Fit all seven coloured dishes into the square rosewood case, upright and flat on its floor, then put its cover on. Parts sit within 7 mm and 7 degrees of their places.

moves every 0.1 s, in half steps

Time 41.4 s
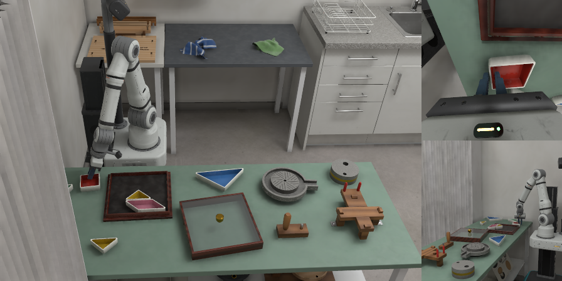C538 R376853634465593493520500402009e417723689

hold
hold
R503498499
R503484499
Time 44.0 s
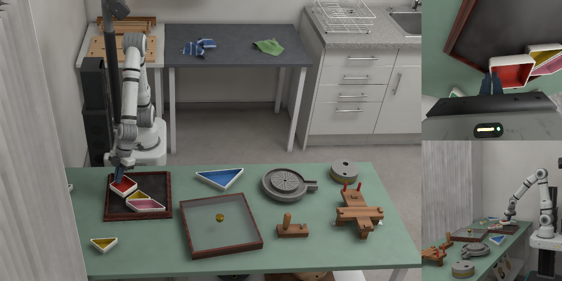C538 R411842614478593472577499436004e426722696

R499512502
R500512500
R501510498
R500510500
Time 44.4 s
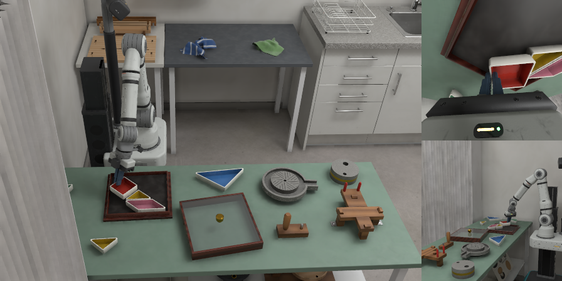C538 R411845614478593471577499436004e426722694

R500512500
R500512500
R500512500
R500510500
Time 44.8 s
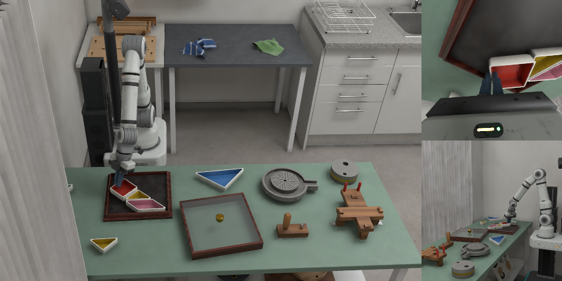C538 R410847614478593471577499436004e426722692

R500512500
R500512500
R502512501
R502512501
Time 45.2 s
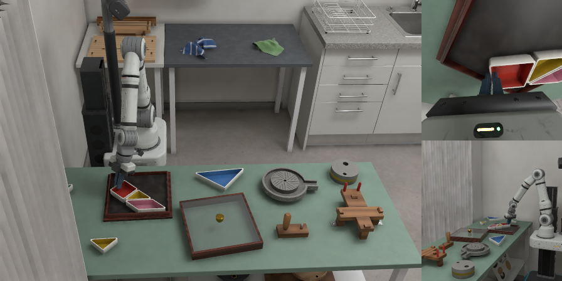C538 R410850614478593472577499436004e425723690

R500510500
hold
R500498500
hold
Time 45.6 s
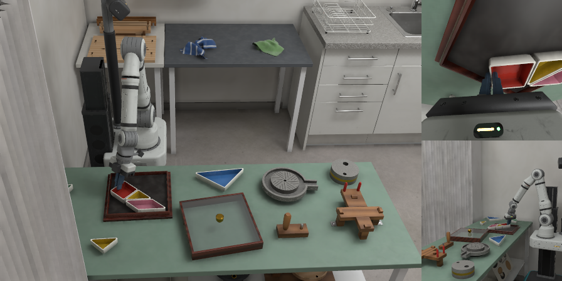C538 R411850614478593471577498436004e425723689

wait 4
R500500500500500500518
hold
hold
hold
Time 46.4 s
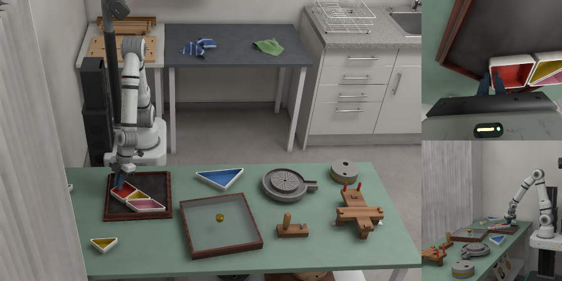C538 R411850614478593471577499436016e425723689

hold
hold
R500492500
R500476500
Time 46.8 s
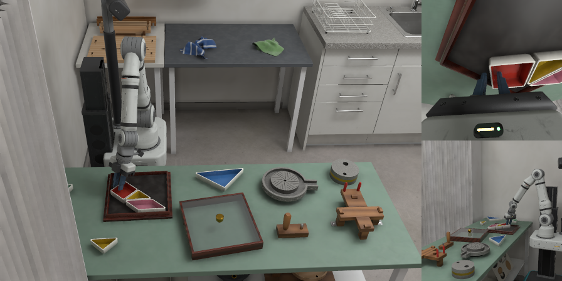C538 R411850614478593472577499436022e425723689

R502460487
R503454461
R506458431499500502500
R508470411
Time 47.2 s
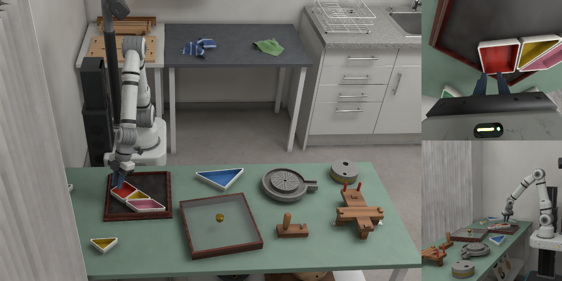C538 R411841604478593471577499436022e426723691

R510480400498500503500
R509488395
R508492392496500502500
R508496389
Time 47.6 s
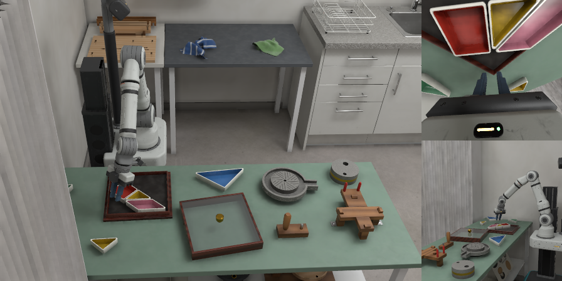C538 R413839583476592470577499436022e426727677

R509498387496498502500
R509498390
R510500393496500502500
R507502398498500503500
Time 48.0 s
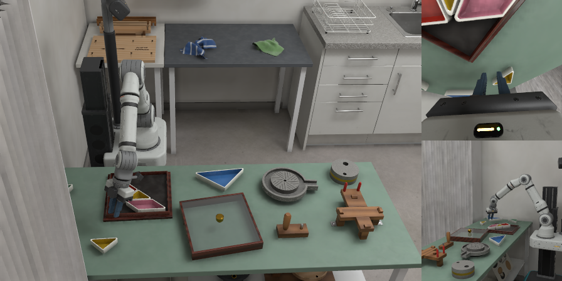C538 R416839561475592469577499436022e427734661

R506504402498500503500
R506506410496500502500
R504510420
R501514435
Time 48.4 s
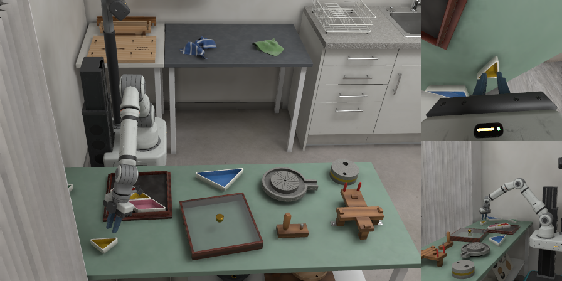C538 R417841544474591468577499436022e428743647

R498514453
R498514472499498502500
R496512488
hold
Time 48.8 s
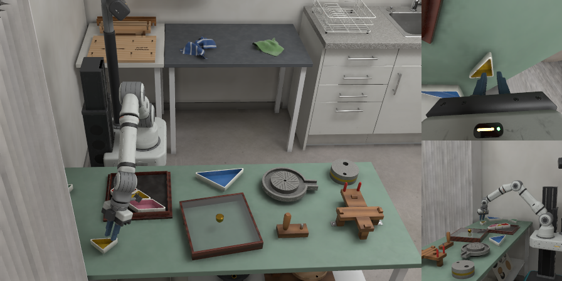C538 R416843539474591467578500437022e428748642

hold
R500500500
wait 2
R498512496500502500500
R493528488
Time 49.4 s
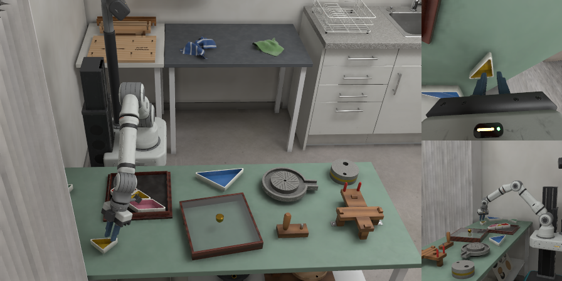C538 R416845538474591467577499437022e428749641

R490542483
R487542484
R491534489
R494522491
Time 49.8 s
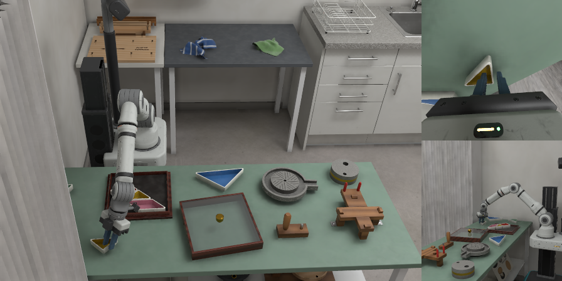C538 R414852536474591467577500436022e427754636

R498512496
hold
hold
hold
R500500500500500500478
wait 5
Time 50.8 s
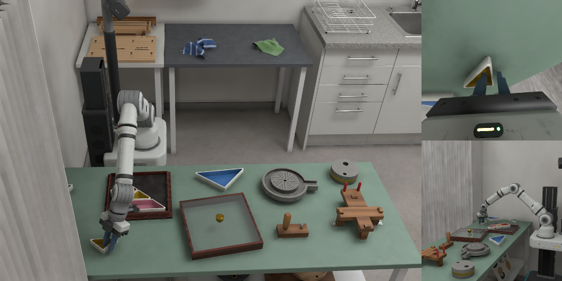C538 R414854535474591467577500436022e427755636

hold
hold
hold
hold
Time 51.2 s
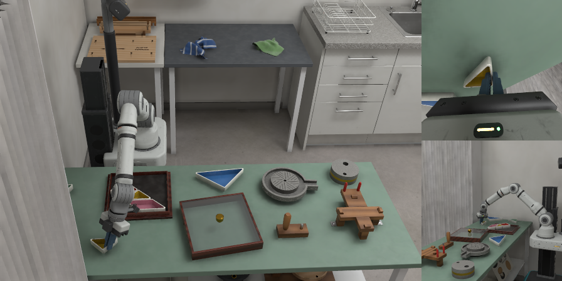C538 R414853535473591467577500436005e427755636

R500492500
R499474504500498500500
R499454516500492500500
R500438539500480500500
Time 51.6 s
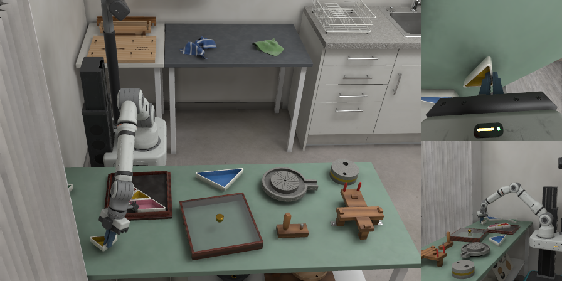C538 R414850535474591467578500437004e427752638

R500438563500468500500
R500446585500458500500
R498464598500450500500
R497476607500446500500
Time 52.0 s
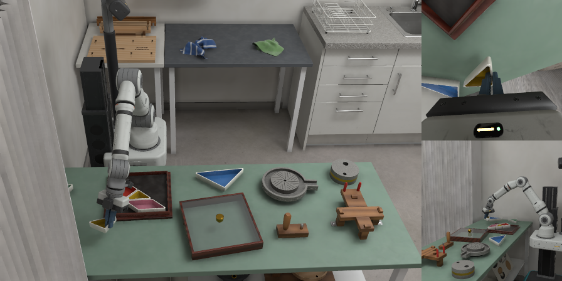C538 R414839549482590461590499457004e424738655

R498486613502444501500
R501492616502442501500
R501496616502442501500
R501498616500442500500
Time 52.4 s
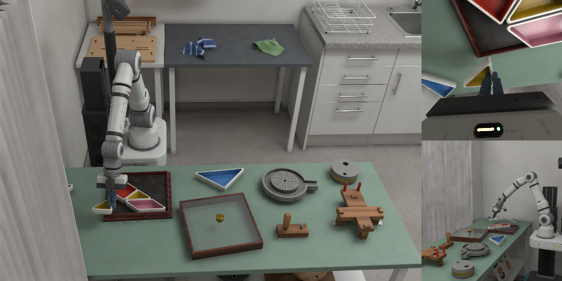C538 R413837574500590457600500500004e422728674

R500498614503442499500
R500500614503442499500
R500500614502442501500
R500502614500444500500
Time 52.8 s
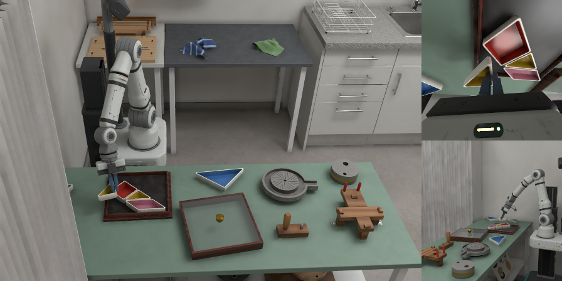C538 R412836597517590460592500539004e421723689

R501504609500446500500
R501506602503450499500
R500508592503454499500
R500512575503462499500
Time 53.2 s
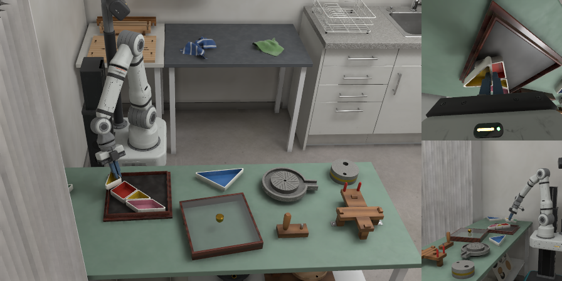C538 R412837618530590468574500567004e422721700

R499516555502472501500
R500518532502482501500
R498514513
R499510504
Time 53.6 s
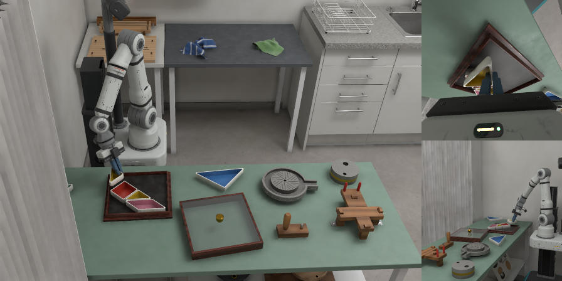C538 R412840626534590473564500577004e421721700

hold
hold
hold
R498500499
R498506499499498502500
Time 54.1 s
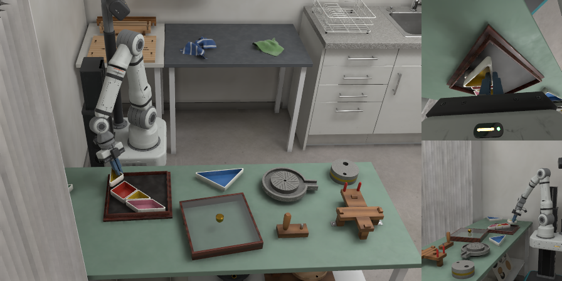C538 R412841626533590473564499577004e421721700

R497510501498498503500
R499512502
R502512501
R500512500
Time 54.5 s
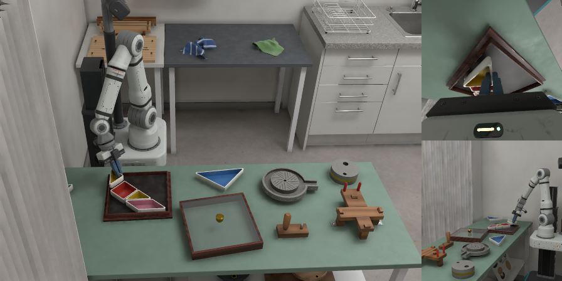C538 R412843626532590472563501578004e420722699

R500512500
R500512500
R502512501
R500512500
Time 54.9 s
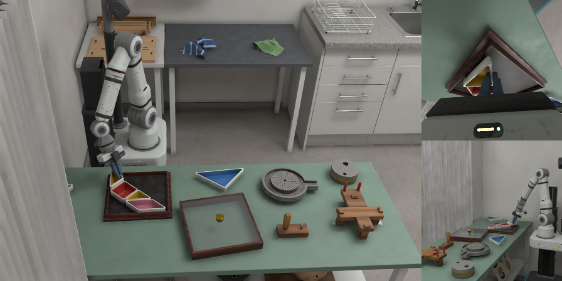C538 R412846626532590472563501578004e419722696

R500512500
R500512500
R500510500
R500510500
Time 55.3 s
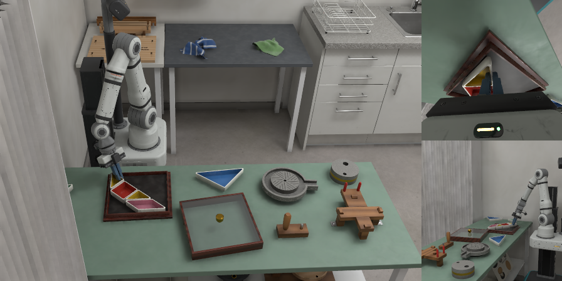C538 R412848626532590472563501578004e418722694

R500512500
R500512500
R500510500
R500506500500500500500
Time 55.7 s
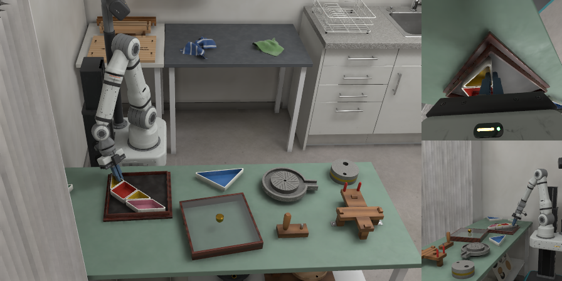C538 R412850626533590472563501578004e417723693

R500500500
hold
hold
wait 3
R500500500500500500518
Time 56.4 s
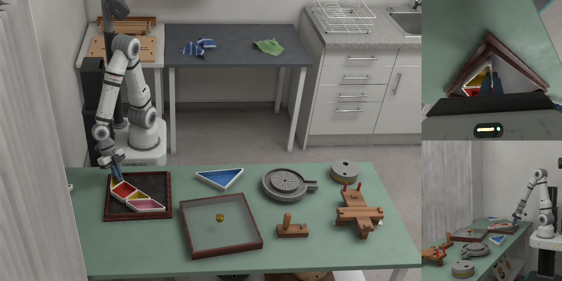C538 R412850626532590472563501578004e417723693

hold
hold
hold
hold
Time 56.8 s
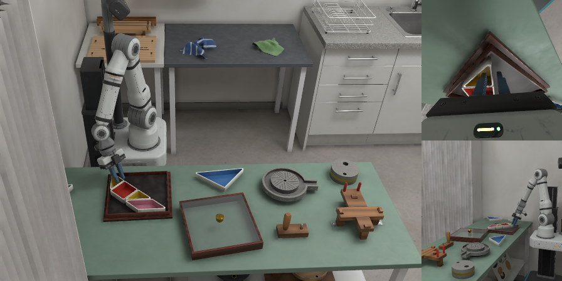C538 R412850626532590472563501578022e417723693

hold
R501492498
R500476500
R492460490
R474454468500502500500
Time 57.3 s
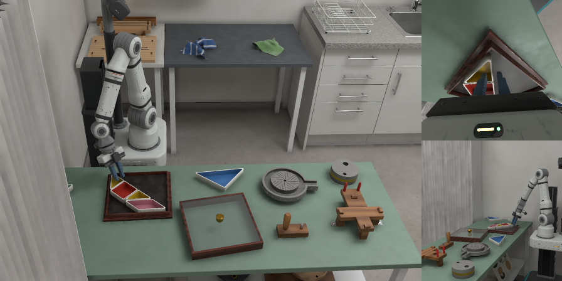C538 R411846625532590472563501578022e419722696

R455458442500504500500
R442470425500506500500
R435480417500506500500
R430490411501506498500
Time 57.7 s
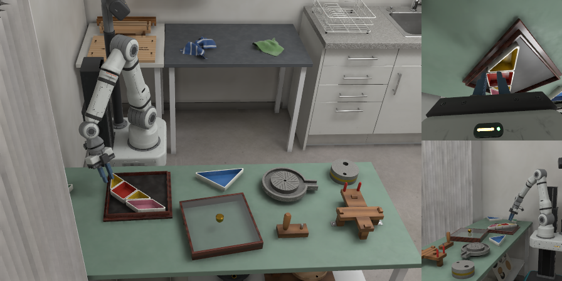C538 R401839612532590471565501576022e415724689

R428494410501506498500
R428498407500508500500
R428498407499508502500
R426498406500508500500
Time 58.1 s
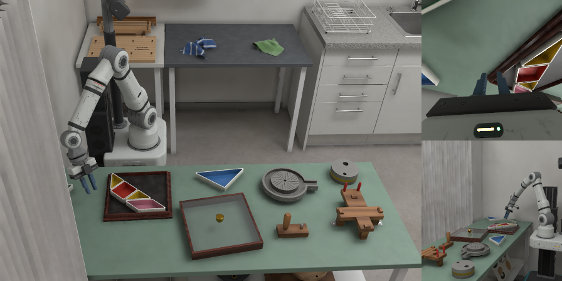C538 R389839595531590471569500573022e406730675

R426498406500508500500
R428500407500508500500
R431500409497506501500
R434502412498506499500
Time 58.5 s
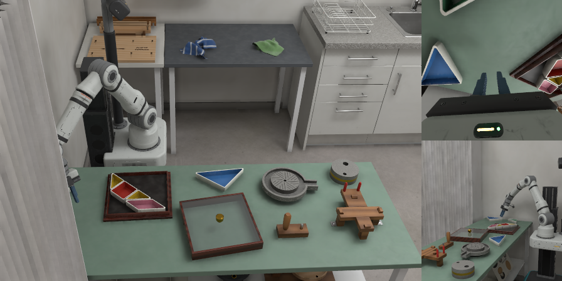C538 R374838576530590470572499569022e396739662

R436504416500506500500
R441508419500506500500
R449510426499506502500
R460512439
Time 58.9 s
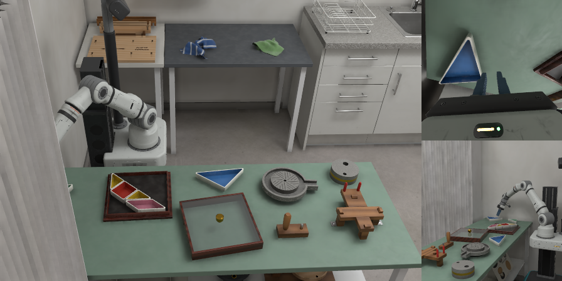C538 R362840559529590469574499567022e388751650

R474514453497504501500
R489516470
R498514484
R502506494500500500500
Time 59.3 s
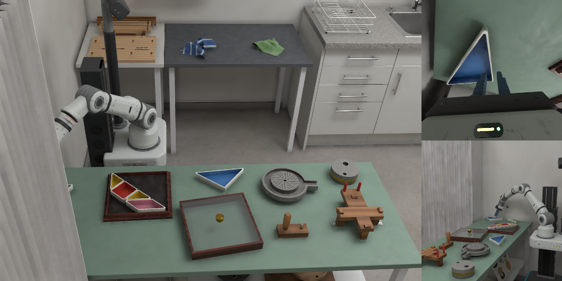C538 R358843551529590468576499565022e386758645

R500502500
hold
hold
R503514495
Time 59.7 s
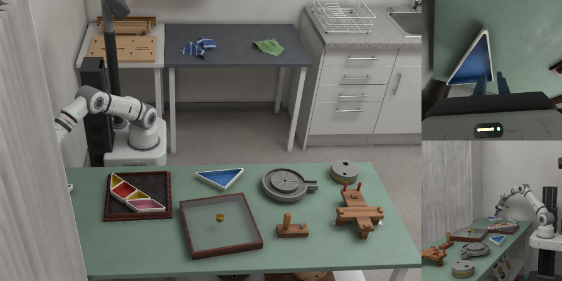C538 R358843551529590468576499565022e385758645

R507530490
R510542485
R511540483
R511532488
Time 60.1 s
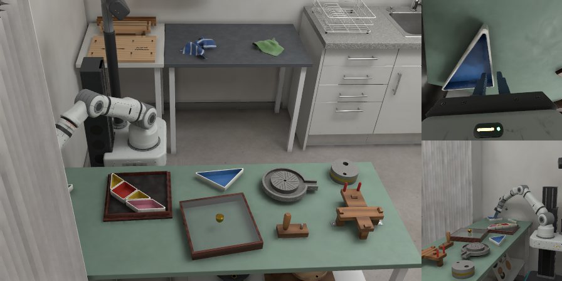C538 R359850548529590468576499565022e385761642

R508522491
hold
R501502498
hold
hold
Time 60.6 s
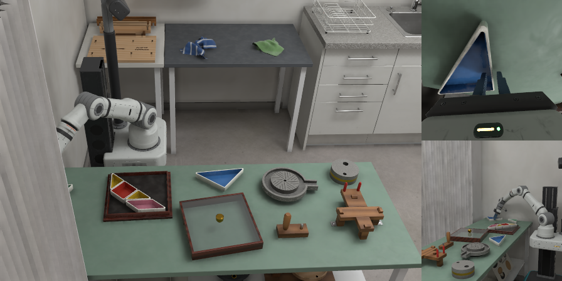C538 R360853547529590468576499565022e385763640

R502500501500500500478
hold
hold
hold
hold
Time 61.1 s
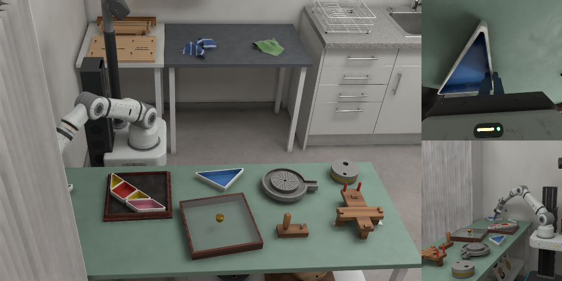C538 R360853547529590468576499565005e385763641

hold
R502490501500502500500
R505476506500504500500
R520458516500510500500
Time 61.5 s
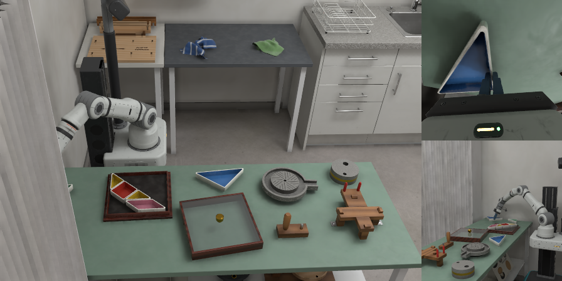C538 R361852547528590468576499565005e386761641

R539448531500518500500
R557446548499526502500
R569456559499532502500
R576466566499536502500
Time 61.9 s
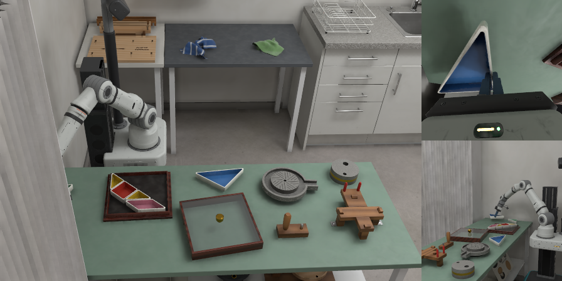C538 R371842556522590463586500550005e395746652

R581476570500538500500
R583480571500540500500
R584484572500540500500
R586486573500540500500
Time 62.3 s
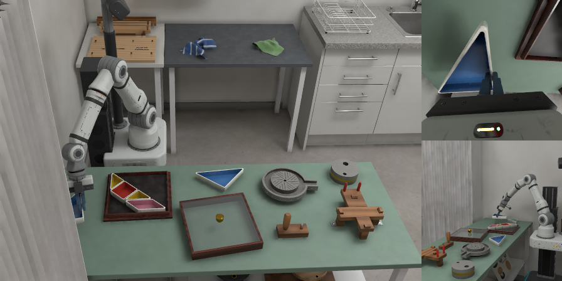C538 R387838570511590458597500524005e408733667

R585486575500540500500
R585486575500540500500
R585486575500540500500
R584488572500540500500
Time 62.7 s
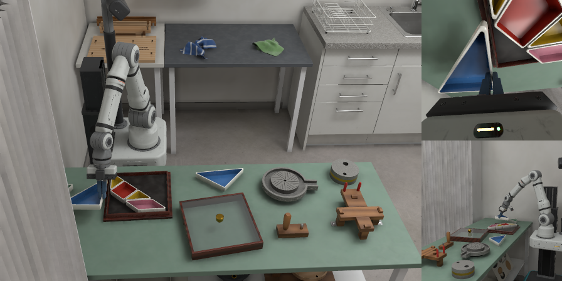C538 R401836584500590457600500500005e420725683

R581488570501540498500
R579488568501538498500
R578490570501538498500
R580492571500538500500
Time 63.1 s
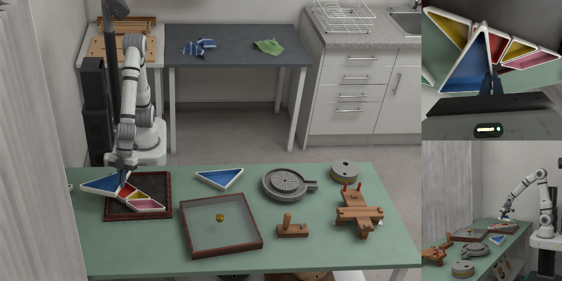C538 R419834600488590459595499470005e426722696

R576496569502540501500
R573500567502538501500
R568508561501534498500
R560518553501528498500
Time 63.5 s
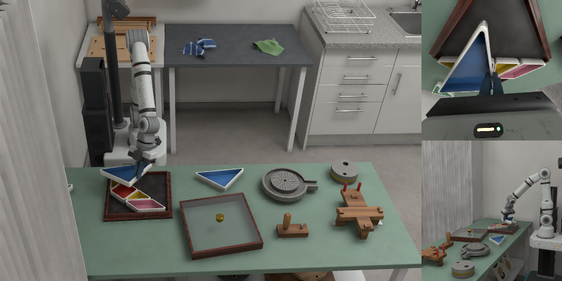C538 R434834614477590464584500446005e428721704

R547528542503522499500
R531530529502516501500
R514526515
R504518505
